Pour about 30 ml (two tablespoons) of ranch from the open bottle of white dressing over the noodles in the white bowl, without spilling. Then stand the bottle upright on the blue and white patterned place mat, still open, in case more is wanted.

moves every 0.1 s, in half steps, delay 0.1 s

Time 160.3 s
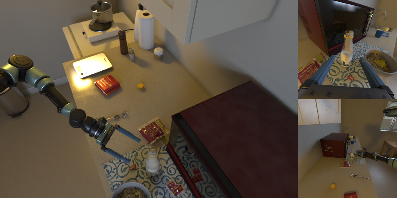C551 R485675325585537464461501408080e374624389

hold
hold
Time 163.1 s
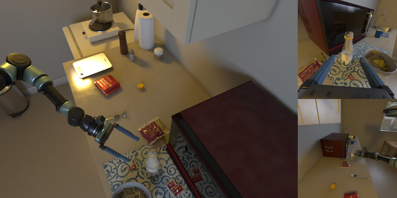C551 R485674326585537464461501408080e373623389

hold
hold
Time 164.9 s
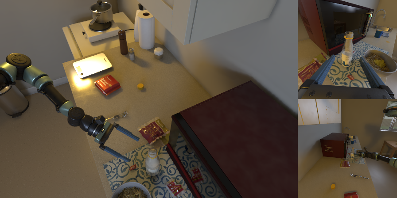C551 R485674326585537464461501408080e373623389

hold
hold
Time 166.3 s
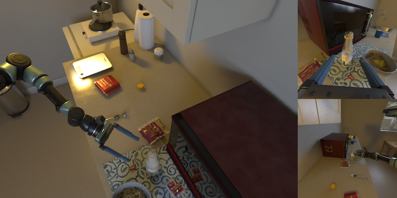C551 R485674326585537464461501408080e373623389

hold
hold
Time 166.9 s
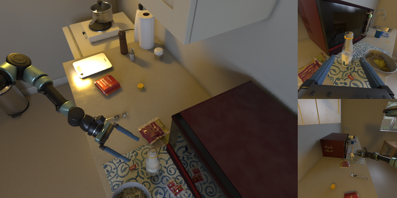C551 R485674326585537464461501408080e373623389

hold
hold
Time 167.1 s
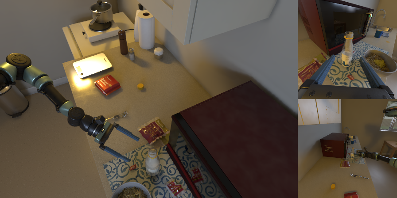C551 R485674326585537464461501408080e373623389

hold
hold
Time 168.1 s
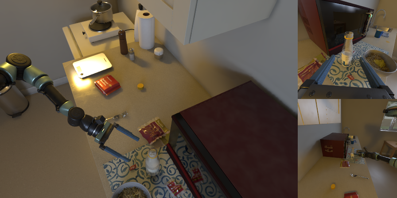C551 R485674326585537464461501408080e373623389

hold
hold
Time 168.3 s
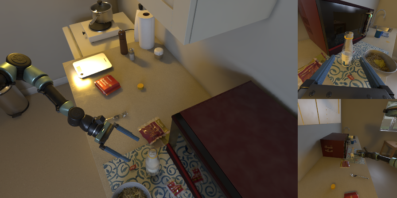C551 R485674326585537464461501408080e373623389

hold
hold
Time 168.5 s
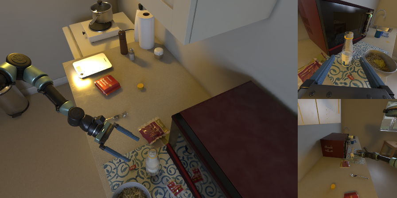C551 R485674326585537464461501408080e373623389

hold
hold
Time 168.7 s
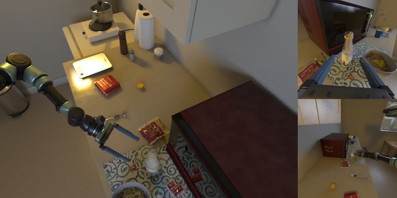C551 R485674326585537464461501408080e373623389

hold
hold
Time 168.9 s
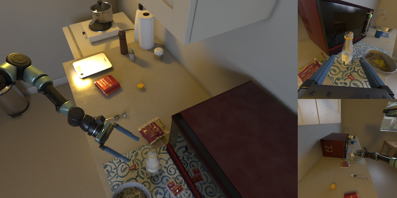C551 R485674326585537464461501408080e373623389

hold
hold
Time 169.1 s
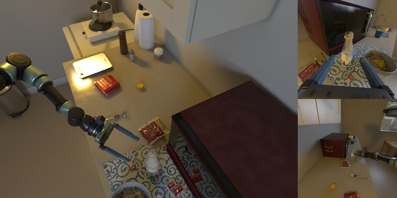C551 R485674326585537464461501408080e373623389

hold
hold
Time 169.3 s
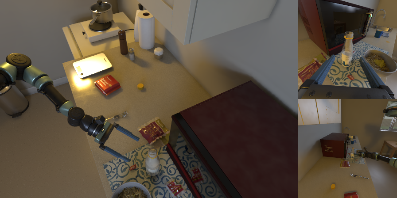C551 R485674326585537464461501408080e373623389

hold
hold
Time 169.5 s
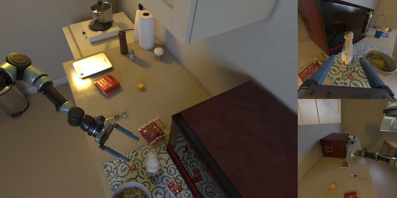C551 R485674326585537464461501408080e373623389

hold
hold
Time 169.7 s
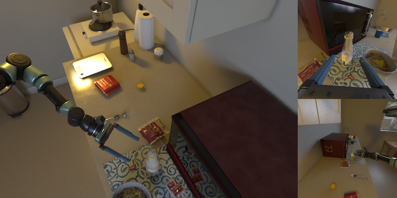C551 R485674326585537464461501408080e373623389

hold
hold
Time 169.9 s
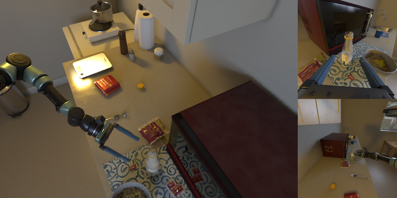C551 R485674326585537464461501408080e373623389

hold
hold
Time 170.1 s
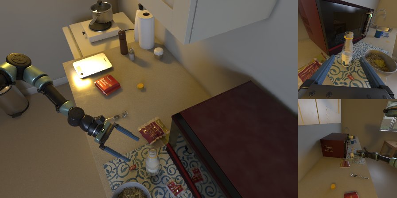C551 R485674326585537464461501408080e373623389

hold
hold
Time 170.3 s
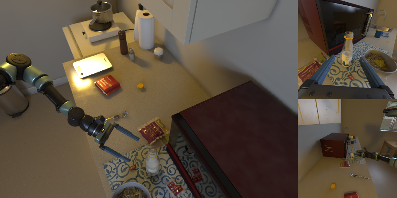C551 R485674326585537464461501408080e373623389

hold
hold
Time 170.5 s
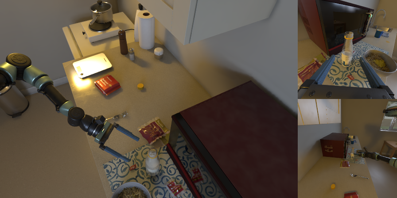C551 R485674326585537464461501408080e373623389

hold
hold
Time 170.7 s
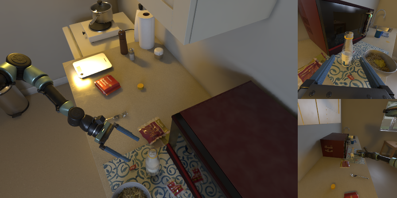C551 R485674326585537464461501408080e373623389

hold
hold
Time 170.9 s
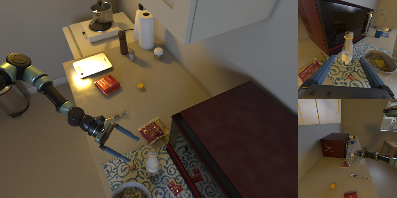C551 R485674326585537464461501408080e373623389

hold
hold
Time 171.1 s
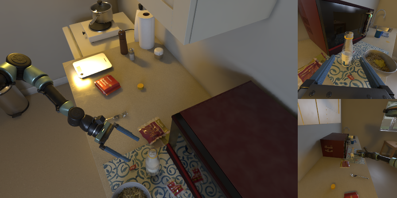C551 R485674326585537464461501408080e373623389

done
